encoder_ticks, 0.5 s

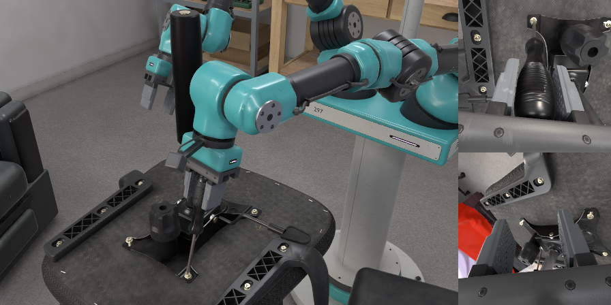R joints -2 34 109 -69 21 -18, 713 -260 973, 48 -1 -88, -86 21 -47, 49. L joints -8 74 21 160 -75 9, 876 52 964, 23 -4 -97, 0 -100 4, 34. Camera 1319 519 1450, -63 -57 -53, -67 74 0
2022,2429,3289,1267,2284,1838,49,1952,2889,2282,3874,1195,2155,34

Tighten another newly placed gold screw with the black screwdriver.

2022,2430,3288,1268,2284,1838,49,1952,2895,2268,3873,1187,2852,0
